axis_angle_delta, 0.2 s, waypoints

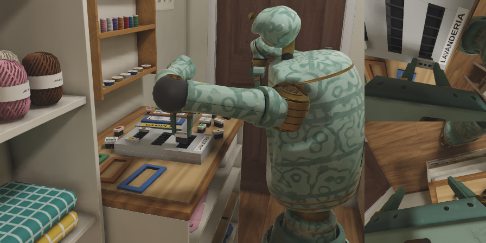R 261 -503 118, -1 0 -100, -1 100 0, 110. L 439 110 108, -1 1 -100, -100 1 1, 43. Base. Camera 74 1246 532, 29 -91 -31, -95 -30 0

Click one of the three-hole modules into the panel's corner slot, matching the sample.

right position: 0.0 0.0 0.0; rotation: 0.65 -0.70 -0.28 0.1
left position: 0.1 -0.4 -0.1; rotation: -0.48 -0.37 0.80 0.6; gripper: 3.3
base: 0.0 0.0 0.0
